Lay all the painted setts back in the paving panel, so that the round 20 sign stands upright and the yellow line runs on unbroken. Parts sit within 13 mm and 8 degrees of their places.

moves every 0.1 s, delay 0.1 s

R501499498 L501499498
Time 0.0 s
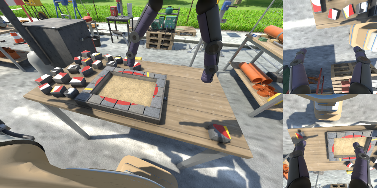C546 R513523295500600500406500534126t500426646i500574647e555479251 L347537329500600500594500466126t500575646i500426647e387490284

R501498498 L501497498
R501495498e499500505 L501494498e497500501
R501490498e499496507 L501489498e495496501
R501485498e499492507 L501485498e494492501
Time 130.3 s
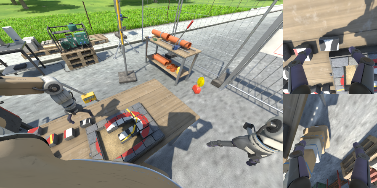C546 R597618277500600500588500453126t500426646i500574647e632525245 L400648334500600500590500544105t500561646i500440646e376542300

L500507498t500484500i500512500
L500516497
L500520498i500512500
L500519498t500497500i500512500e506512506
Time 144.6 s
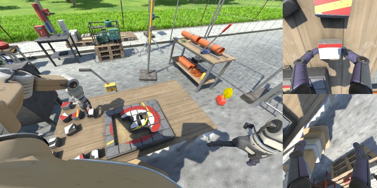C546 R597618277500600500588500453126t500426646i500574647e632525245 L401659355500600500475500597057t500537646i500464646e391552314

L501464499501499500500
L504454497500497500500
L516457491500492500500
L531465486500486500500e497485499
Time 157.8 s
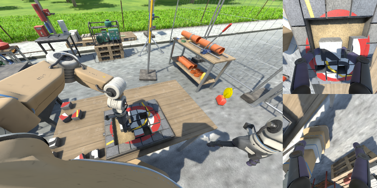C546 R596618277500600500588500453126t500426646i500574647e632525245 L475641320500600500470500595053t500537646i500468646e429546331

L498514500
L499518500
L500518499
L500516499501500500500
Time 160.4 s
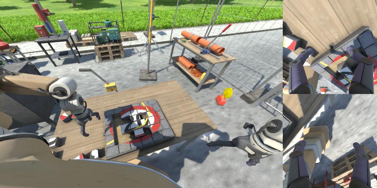C546 R597618277500600500588500453126t500426646i500574647e632525245 L424639316500600500538500593092t500555646i500446647e382542308

L435499486500529501500
L436499485500528501500
L437499484501528501500e484503440
L437500482501527500500
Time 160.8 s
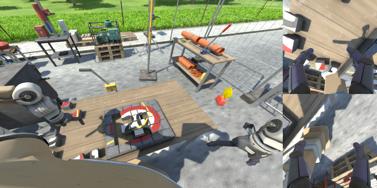C546 R597618277500600500588500453126t500426646i500574647e632525245 L396639311500600499573500569092t500555646i500446647e367541280

L439502481500525500500
L442507481500522501500
L450512483501518502500
Re499500501 L464515487501513502500e500502492
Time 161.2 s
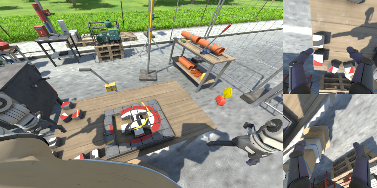C546 R597618278500600500588500453126t500426646i500574647e632525246 L371642303501600500591499541092t500555646i500446647e364540261

L479514491500508501500
L492508496500504501500
L498502498
hold
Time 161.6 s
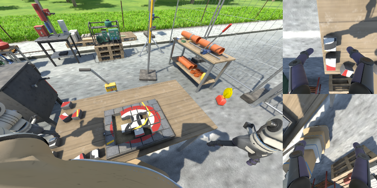C546 R597618278500600500588500453126t500426646i500574647e632525245 L362647300500600500595500531092t500555646i500446647e364540259

hold
hold
hold
L502498499
L503498499
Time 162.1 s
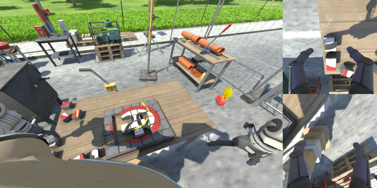C546 R597618278500600500588500453126t500426646i500574647e632525245 L362647300500600500595501531092t500555646i500446647e364540259

hold
hold
L501507499500501499500t500494500i500505500
L501516499t500486500i500512500e500500517
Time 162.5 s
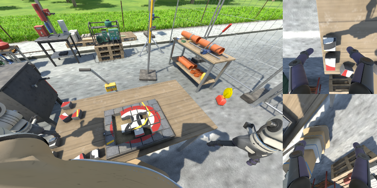C546 R597618278500600500588500453126t500426646i500574647e632525245 L363647300500600500595500531092t500555646i500446647e364540259

L501520499501501500500t500488500i500512500e501498521
L501520498501501500500i500512500e502498521
L500515498t500497500i500512500e502499518
L500510498t500497500i500512500e502500513
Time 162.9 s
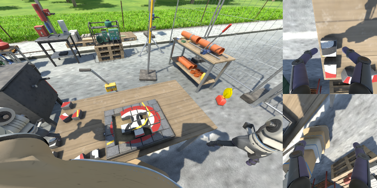C546 R597618278500600500588500453126t500426646i500574647e632525246 L363657300500600500596500529065t500542646i500460647e364541267

Lt500493500i500511500e501499508
Lt500489500i500505500
Lt500492500i500501500
Lt500496499i500512497
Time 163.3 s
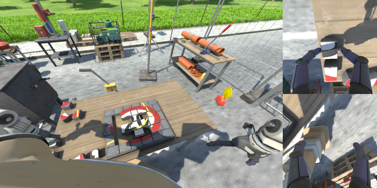C546 R597619278500600500588500453126t500426646i500574647e632525246 L363659300500600500596499529047t500533646i500469647e365541271

Lt500488496i500527491
Lt500477491i500540481
Lt500474491i500536483
Lt500471489i500538482
Lt500472490i500537483
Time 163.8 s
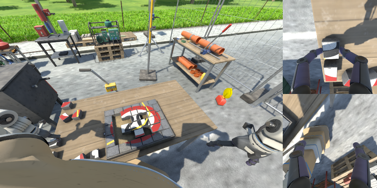C546 R597619278500600500588500453126t500426646i500574647e632525245 L363659300501600500596499529039t500531645i500475645e365541271

Li500537484
Lt500474491i500536484
L500497499t500475492i500536485
Lt500476492i500535485
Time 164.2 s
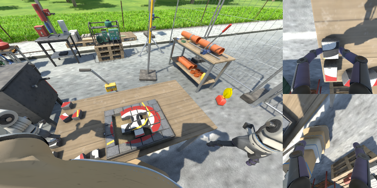C546 R597619278500600500588500453126t500426646i500574647e632525245 L363659300500600500596499529039t500530645i500475646e365541271

Lt500477493i500534486
Lt500478493i500532487
Lt500479494
L501492498i500531488e499494500
Re499501501 L501483498i500530488e499489495
L501471499
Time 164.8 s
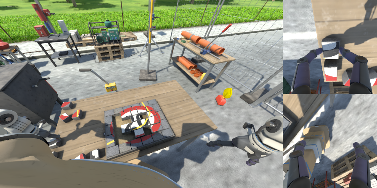C546 R597619277500600500588500453126t500426646i500574647e632525245 L363658300501600500596499529040t500531645i500475646e365540271

L502457500500499501500
L512454503500496501500
L528462508500492500500t500479494i500529489
L544476513499488499500
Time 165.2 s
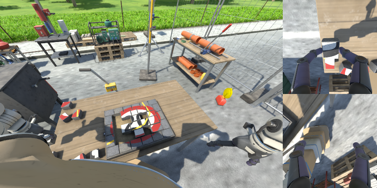C546 R597618277500600500588500453126t500426646i500574647e633525245 L365642301499600501595500532040t500531645i500475646e364532262

L554488516499485499500e501510522
L561494518500483500500t500481494e503515534
L561497517500482500500t500481495i500528490
L562498517500481499500
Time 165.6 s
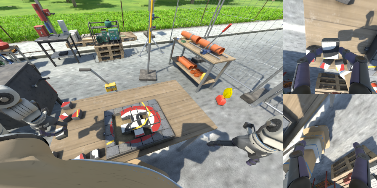C546 R597618278500600500588500453126t500426646i500574647e632525245 L387636307499600500586501551040t500531645i500474646e365535270

L562499517500479499500
L563498517500478499500
L561498516500478499500t500483495i500526491
L561498517500478499500i500525491e540511557
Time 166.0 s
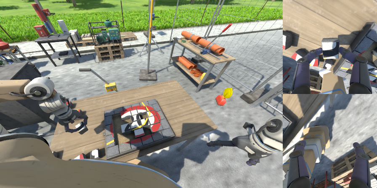C546 R597618277500600500588500453126t500426646i500574647e632525245 L413636315500600500568500574040t500531646i500474646e372542293

L561498517500478499500t500484496e549507555
L560498517500477500500i500524492e553501550
L561498516500477500500e559495545
L561497517500478500500e563492538
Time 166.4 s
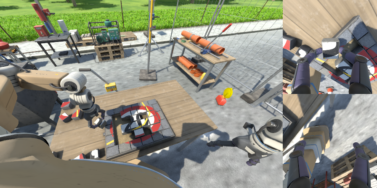C546 R597618277500600500588500453126t500426646i500574647e632525245 L439636323500600500540500592040t500531646i500474646e392545316

L560497517500479499500e560496528
L560498517500479499500e558502520
L560498516500480499500i500523492e561500515
L560498516501481500500e564496510
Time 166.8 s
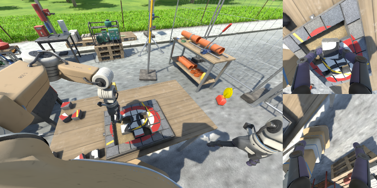C546 R596618277500600500588500453126t500426646i500574647e632525245 L465636332500600499509501600040t500531646i500474646e418544330

L560498518501483500500e562498503
L557500517501485499500e559504498
L554504516501486499500e557507492
L543507512501489499500
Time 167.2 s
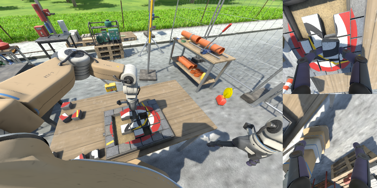C546 R596618277500600500588500453126t500426646i500574647e631525245 L491637339500600499482501598040t500531646i500474646e444544332

L529507508501493499500
L515507505
L505503502501499499500
hold
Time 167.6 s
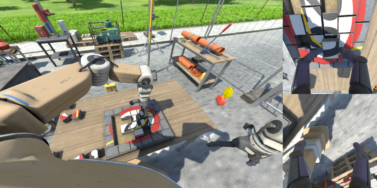C546 R596619277500600500588500453126t500426646i500574647e631525245 L505641344500600499471501596040t500531646i500474646e460547327

hold
hold
hold
hold
L496498499
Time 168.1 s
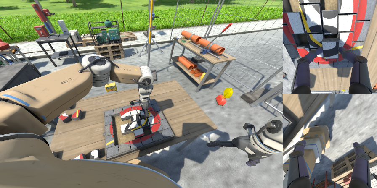C546 R596619277500600500588500453126t500426646i500574647e631525245 L506641344501600500470500596040t500531646i500474646e460547327

L496499500500500501500
hold
hold
hold
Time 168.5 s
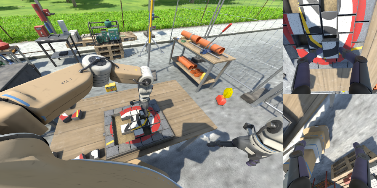C546 R596619277500600500588500453126t500426646i500574647e631525245 L505641344500600500470500595040t500531646i500474646e460548327

L498501499
L498505499500499499500
L499509499
L499512499
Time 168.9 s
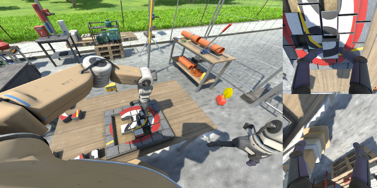C546 R596619277500600500588500453126t500426646i500574647e631525245 L505643344500600500470500595040t500531646i500474646e460549327

L499512498
L498510499
L498507499
L499505499
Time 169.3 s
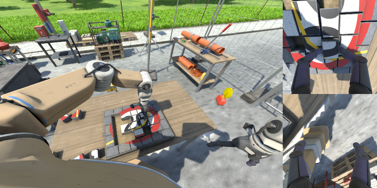C546 R596619277500600500588500453126t500426646i500574647e631525245 L505649344500600500470500595040t500531646i500474646e462552326

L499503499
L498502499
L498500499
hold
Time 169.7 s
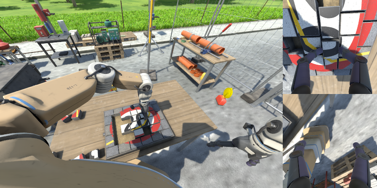C546 R596619277500600500588500453126t500426646i500574647e631525245 L505651344500600500470500595040t500531646i500474646e462554325

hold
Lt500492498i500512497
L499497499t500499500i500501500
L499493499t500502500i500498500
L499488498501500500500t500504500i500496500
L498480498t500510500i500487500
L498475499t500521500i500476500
